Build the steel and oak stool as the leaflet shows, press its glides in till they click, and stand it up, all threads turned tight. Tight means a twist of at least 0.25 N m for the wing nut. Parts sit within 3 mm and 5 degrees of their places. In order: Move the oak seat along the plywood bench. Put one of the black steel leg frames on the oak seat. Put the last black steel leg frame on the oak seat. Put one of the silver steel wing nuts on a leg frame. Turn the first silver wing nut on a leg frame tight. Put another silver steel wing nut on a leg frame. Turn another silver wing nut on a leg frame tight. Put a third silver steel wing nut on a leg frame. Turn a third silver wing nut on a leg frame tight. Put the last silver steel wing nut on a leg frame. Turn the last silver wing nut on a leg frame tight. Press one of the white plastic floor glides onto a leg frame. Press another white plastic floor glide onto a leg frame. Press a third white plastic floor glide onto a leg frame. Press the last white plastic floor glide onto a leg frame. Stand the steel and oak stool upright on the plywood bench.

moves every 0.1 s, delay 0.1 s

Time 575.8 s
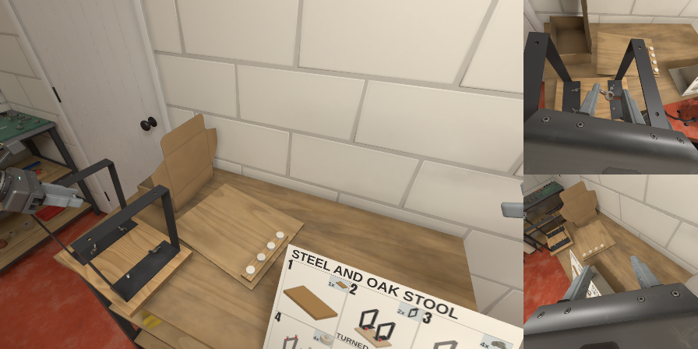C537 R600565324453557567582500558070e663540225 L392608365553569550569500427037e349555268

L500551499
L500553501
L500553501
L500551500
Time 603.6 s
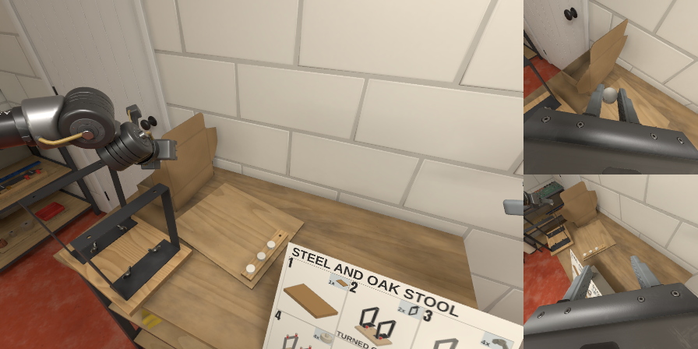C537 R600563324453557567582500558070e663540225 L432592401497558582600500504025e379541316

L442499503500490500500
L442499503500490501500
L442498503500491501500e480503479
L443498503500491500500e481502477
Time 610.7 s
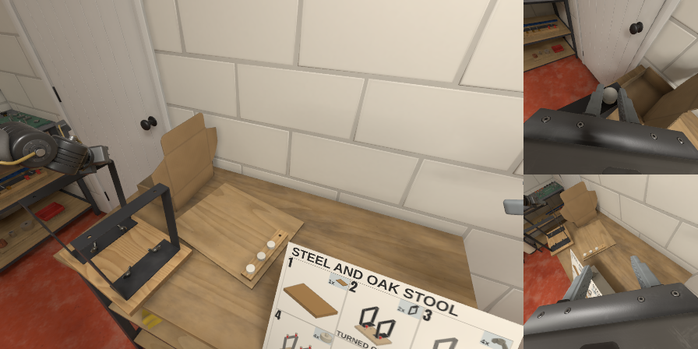C537 R600563324453557567582500558070e663540226 L377608415474558577595500532025e368552306

L499492502
L500499500500500500500
L500499501
hold
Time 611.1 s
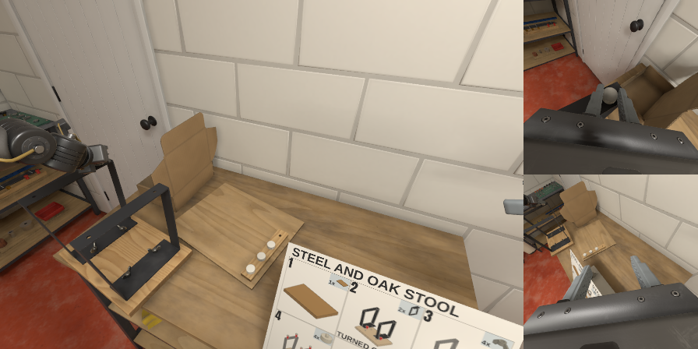C537 R600563324453557567582500558070e663540225 L377608415474559577595500532025e368552306

hold
hold
R500500500
L500500500500500500500
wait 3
L500500500500500500521
hold
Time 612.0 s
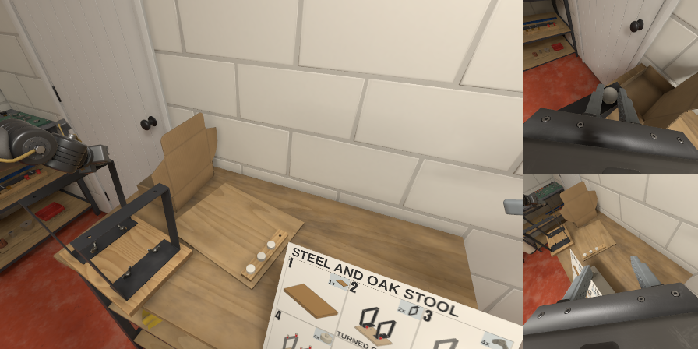C537 R600563324453557567582500558070e663540225 L377608415474559577595500532025e368552306

hold
hold
L500499499
L501490496501500500500
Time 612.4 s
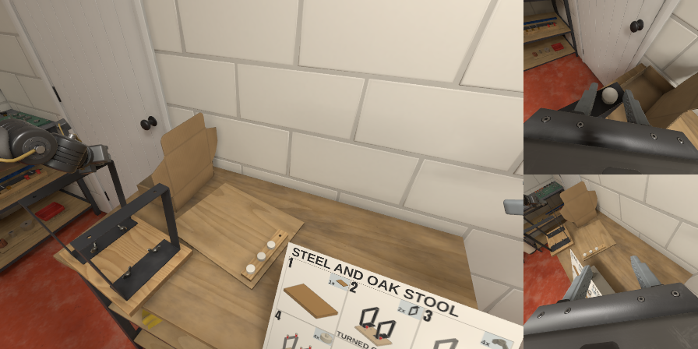C537 R600563324453557567582500558070e663540225 L377608415474559577595500532046e368552306

L503478492
L512472487501501501500
L523472484501503501500
L538481485500505500500
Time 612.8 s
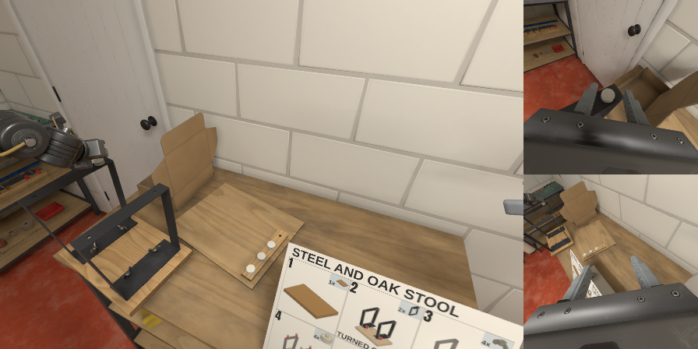C537 R600563324453557567582500558070e663540225 L381599411475557578595500531046e366548303

L549492488500507500500
L555499490500509500500
L556501491500510500500e511493514
L556501490499509500500
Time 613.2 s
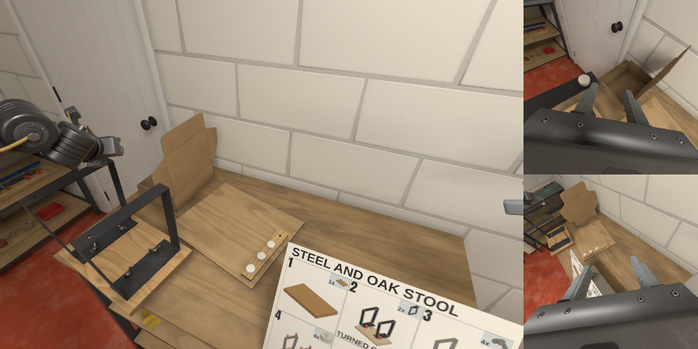C537 R600563324453557567582500558070e663540225 L401595406483557581598500520046e368546306

L555500489500509500500
L556499489500509500500
L556500489500509500500
L556500489500509500500
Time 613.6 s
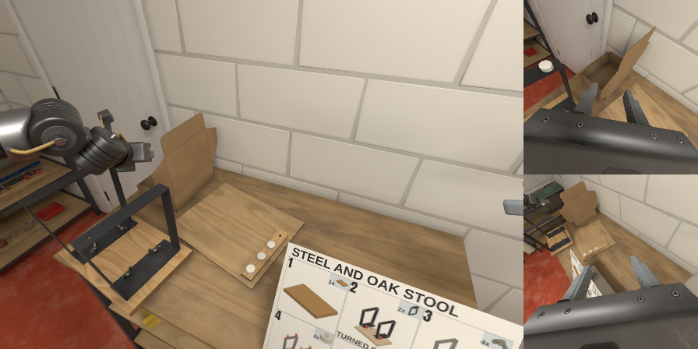C537 R600563324453557567582500558070e663540225 L421596402493557582600501509046e374545312

L555500489500509500500e524493519
L555500489500509500500e527492520
L556499489500509500500e529494520
L556499489500509500500e531494519
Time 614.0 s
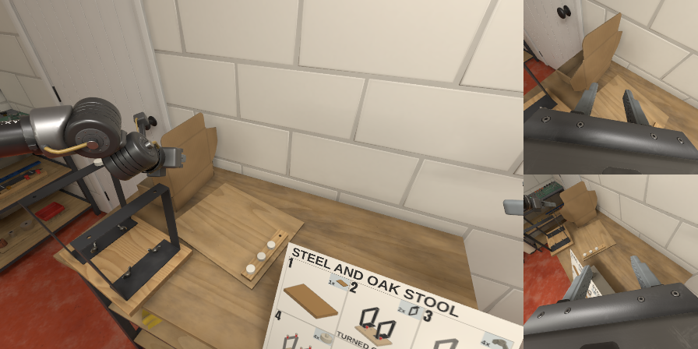C537 R600563324453557567582500557070e663540225 L448596397505557582600501494046e388542323

L555500488500509500500e533494519
L556500488500510500500e534495518
L556499489500510500500
L555500488500509500500
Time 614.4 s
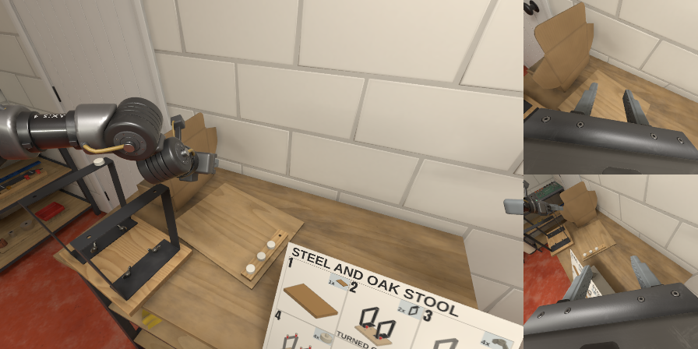C537 R600563324453557567582500558070e663540225 L472595392516556581598501480046e402540331

L554499488500509500500
L555500488500509500500
L554500488500509500500e537498510
L548506490500508500500e535502509
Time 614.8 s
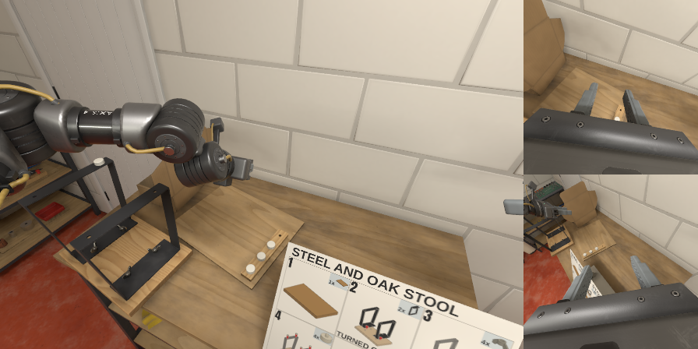C537 R600563324453557567582500557070e663540225 L496595388526557578594501467046e419539337

L540514491500507499500e526510507
L527528494500505499500
L513540498
L503550500500501500500
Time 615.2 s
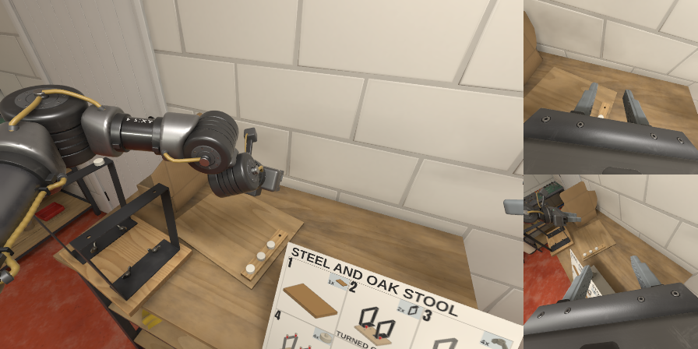C537 R600563324453557567582500558070e663540226 L510603385533556576591501459046e427547340

L500553500e497536502
L499555500e497535499
L499555500e499533498
L499555500e502532497
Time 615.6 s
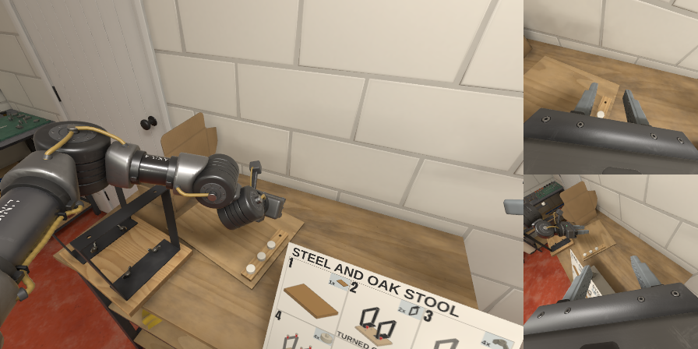C537 R600563324453557567582500558070e663540225 L511626385533557575591501459046e427562339

L499555500e506530497
L499555501e510528497
L498554501
L499545500
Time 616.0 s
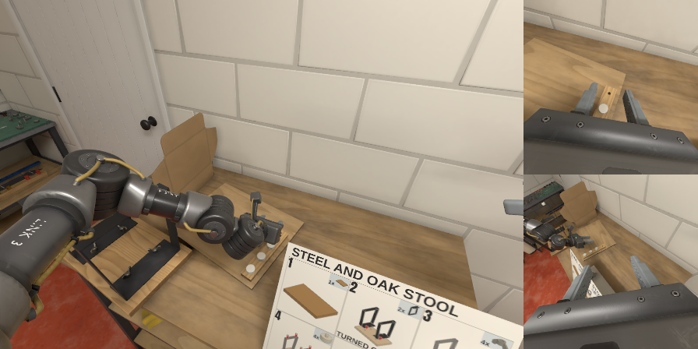C537 R600563324453557567582500558070e663540225 L511649385533557575591501459046e431575338

L499532500
L500517500
hold
hold
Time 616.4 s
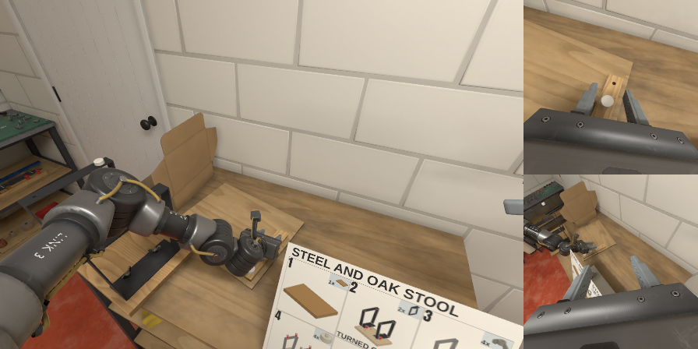C537 R600563324453557567582500558070e663540225 L511661385534556575591501459046e433580337

L499500500
hold
hold
hold
L501512501499500500500
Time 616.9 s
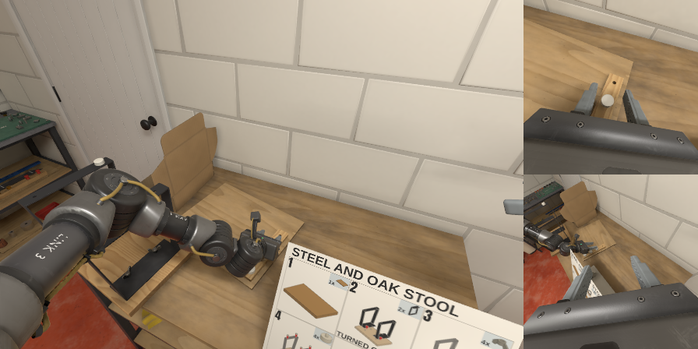C537 R600563324453557567582500558070e663540225 L511661385534556575591501459046e433580337

L502523503
L501525502e506519494
L500518501e499518493
L499510499
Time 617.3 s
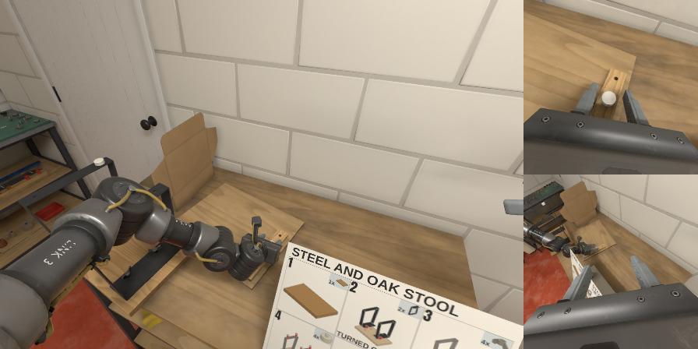C537 R600563324453557567582500558070e663540225 L511670386534557575591500459046e435587335

hold
hold
L500500500499500500460
L501500501499500500460
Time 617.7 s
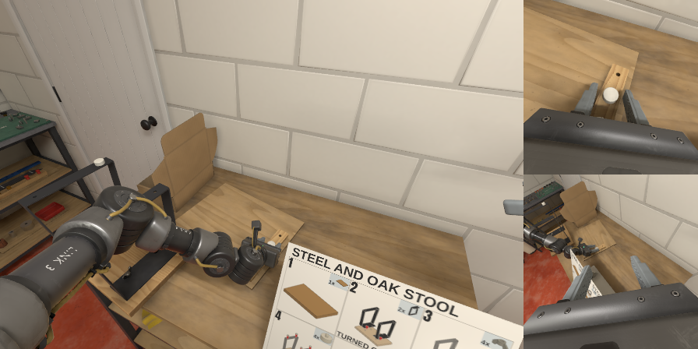C537 R600563324453557567582500558070e663540225 L511671386534557575591500459046e435588335

L500500501500500500460
L500500500500500500468
hold
hold
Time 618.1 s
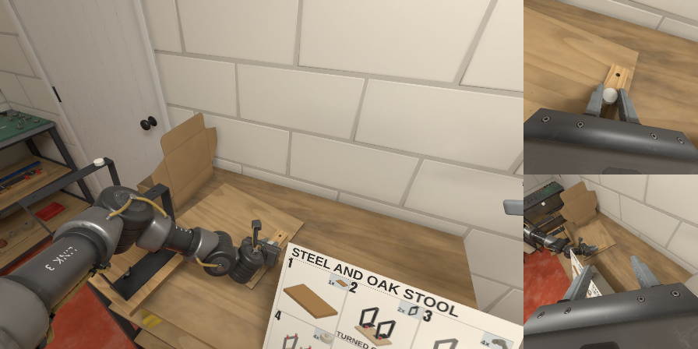C537 R600563324453557567582500558070e663540225 L511671386534558574591500459025e435588335

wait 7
L499500499
hold
hold
L500494500
L500485500
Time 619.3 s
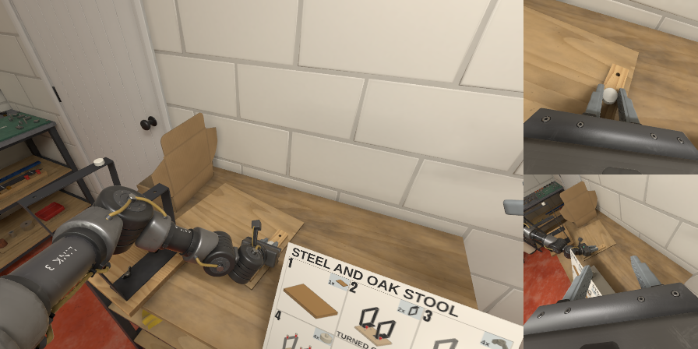C537 R600563324453557567582500558070e663540225 L511671386534558574591500459025e435588335

L499468500
L499453499
L499445498
L499444498
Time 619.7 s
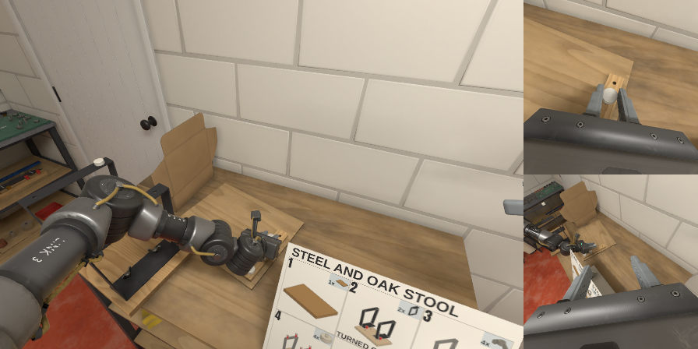C537 R600563324453557567582500558070e663540225 L511656386534558574591500459025e428578337

L499444499e488472504
L499444499e491471504
L500444499500500500500e494472504
L499444499e499468503
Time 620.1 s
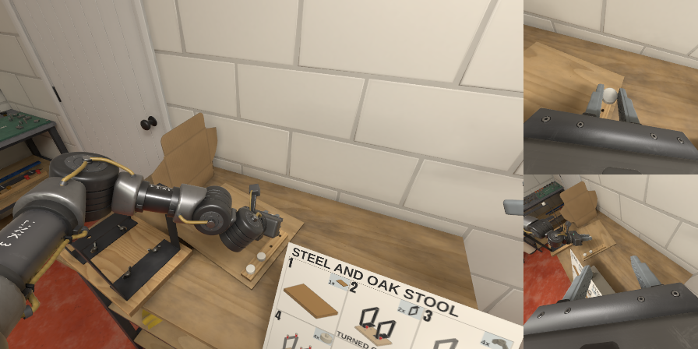C537 R600563324453557567582500558070e663540225 L511632385534558574591500458025e424566339

L499444499
L499445498
L497447498
L493451498
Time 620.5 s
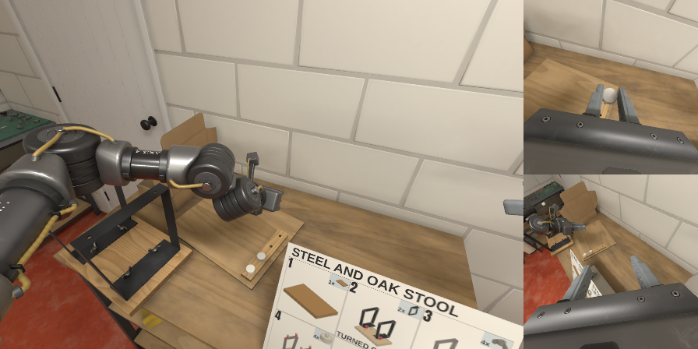C537 R600563324453557567582500558070e663540225 L510609384534557575591500458025e424552339

L481463497500500500500
L468475495500501500500
L455486494500502500500e451491485
L448494493500502500500e444497480
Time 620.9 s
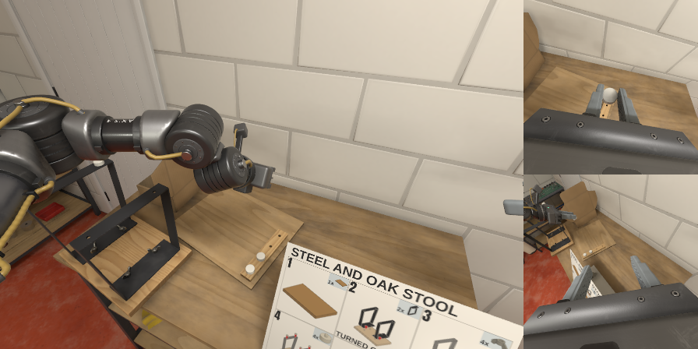C537 R600563324453557567582500558070e662540225 L500595382535557574591500457025e411544336

L445497492500502500500
L445498492499503500500
L446497493500503500500
L445497492500502500500
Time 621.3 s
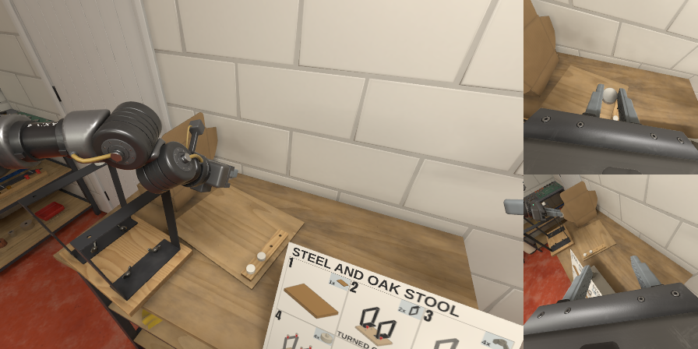C537 R600563324453557567582500558070e663540225 L477593379537558573589500454025e386547323

L445498492500502500500
L445498493500502500500
L446498492500503500500
L446497492
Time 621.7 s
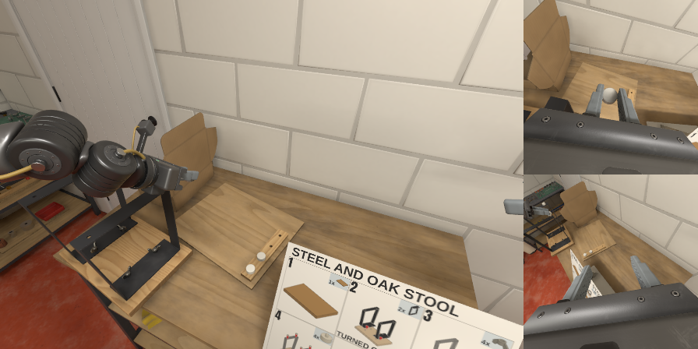C537 R600563324453557567582500558070e663540225 L454592376540558572587500452025e365551303

L446497492500502500500
L447499493500502500500
L456509494500502500500
L469520496
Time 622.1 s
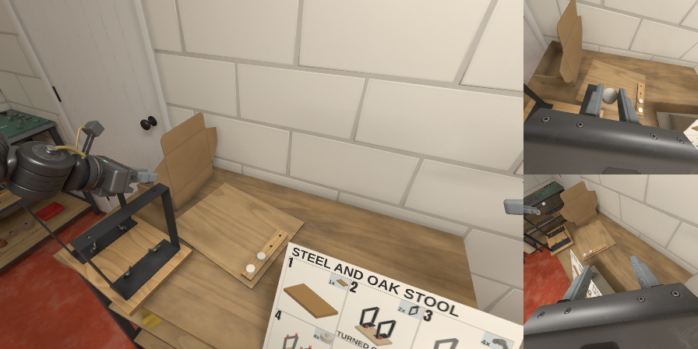C537 R600563324453557567582500558070e663540225 L432591372542557570586500449025e354554283

L484526499
L495525500
L500515500
L501505500
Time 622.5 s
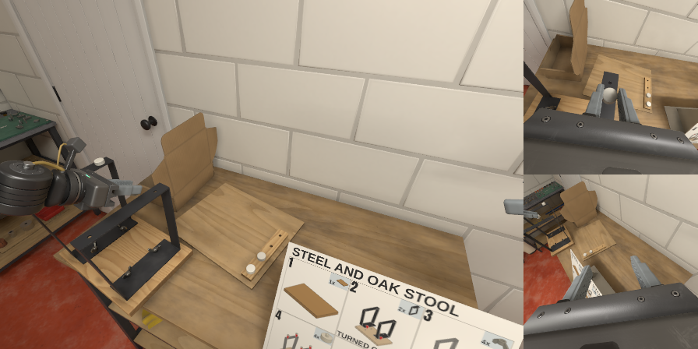C537 R600563324453557567582500558070e663540225 L426601371542558570585500448025e352556278

hold
hold
hold
hold
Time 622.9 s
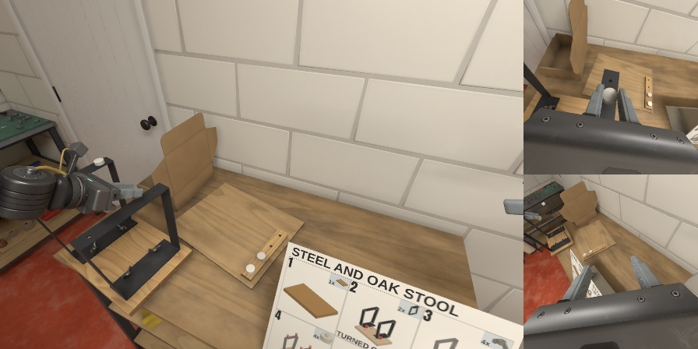C537 R600563324453557567582500558070e663540226 L426602372542557570586500448025e352556279

hold
hold
L506501508
L511502518e508498521
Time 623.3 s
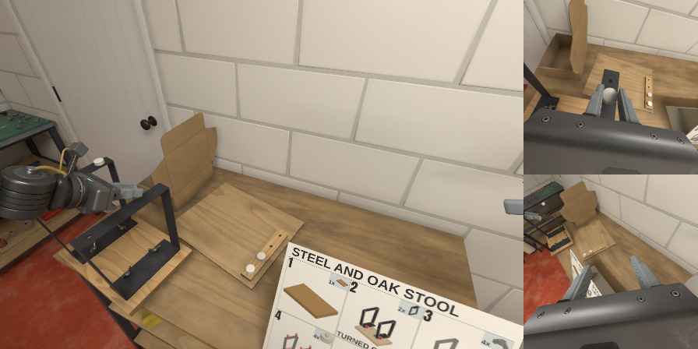C537 R600563324453557567582500558070e663540226 L427602373542557570585500448025e353556281

L514502523e510498526
L514503522e511498524
L510505515e508503516
L504505508e504503508
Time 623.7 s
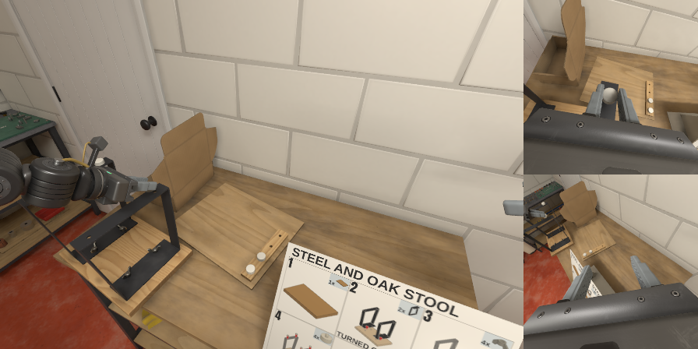C537 R600563324453557567582500558070e663540225 L432604381542558570586500448025e357556289

L501505502
hold
hold
hold
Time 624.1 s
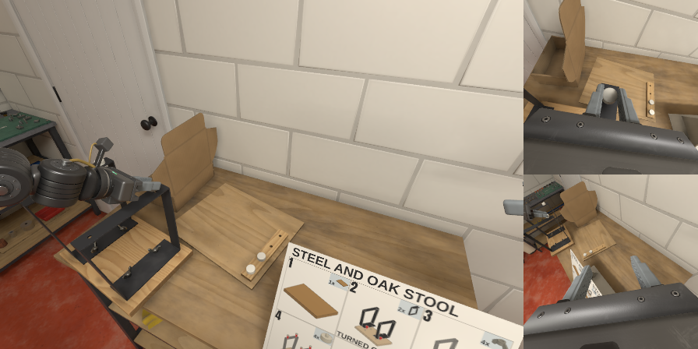C537 R600563324453557567582500558070e663540225 L432605382542558570586500448025e358557291

hold
hold
L500501500
L499504500
L500506500
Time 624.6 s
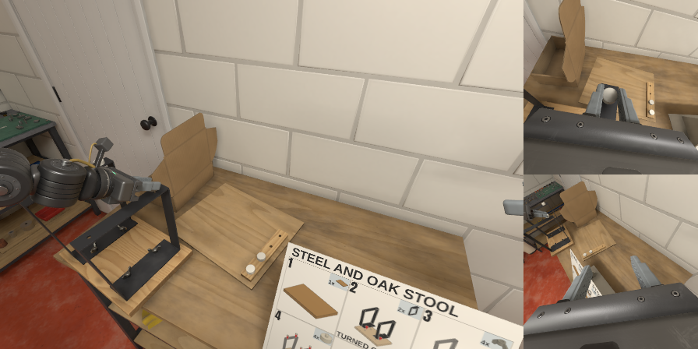C537 R600563324453557567582500558070e663540225 L432605382542558570586500448025e357557291

L500507500
L500507500
L500507499
L500508499
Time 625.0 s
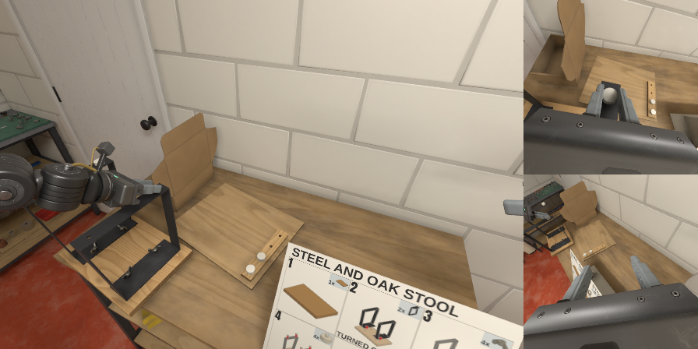C537 R600563324453557567582500558070e663540225 L432608382542557570586500448025e357558291

L500510499
hold
hold
hold
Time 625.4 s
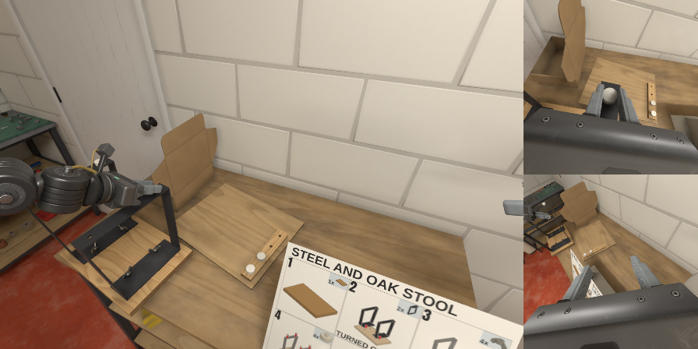C537 R600563324453557567582500558070e663540226 L432608383542556571586501449025e357558291

L499512499
L499515499
L499518499
L499520499
L499521499
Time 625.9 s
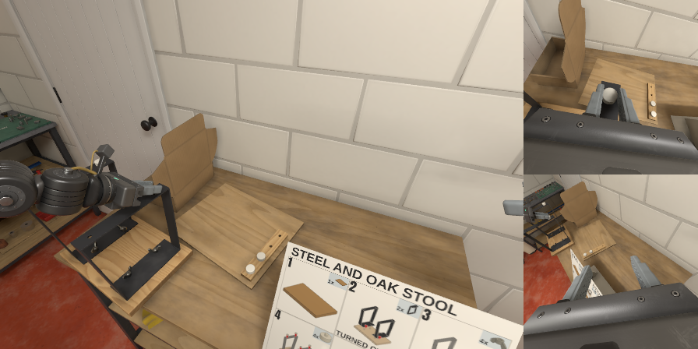C537 R600563324453557567582500558070e663540226 L432608383543554572586501449025e357559291

L499523499
hold
L499524499
hold
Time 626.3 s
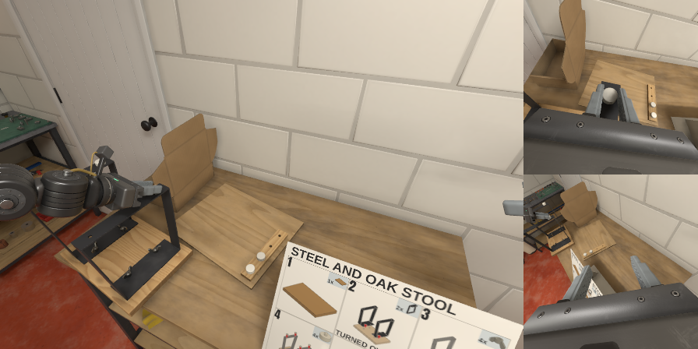C537 R600563324453557567582500558070e663540227 L432608384543553573586501449025e356559291

L500525499
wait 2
L500524499
L500522499
L500519499
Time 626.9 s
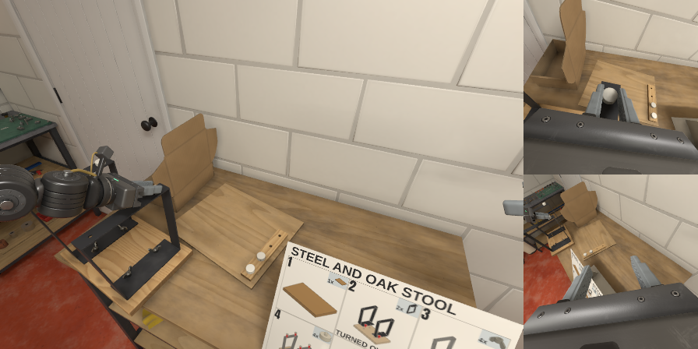C537 R600563324453557567582500558070e663540227 L432608383543553573586501449025e357559291

L500517500
L500514500
L500512500
L500509500
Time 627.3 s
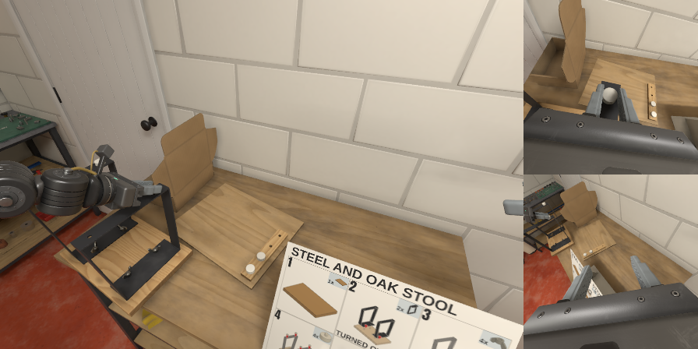C537 R600563324453557567582500558070e663540226 L432608383543555572586501449025e357559291

L500507500
L500505500
L500502500
L500500500
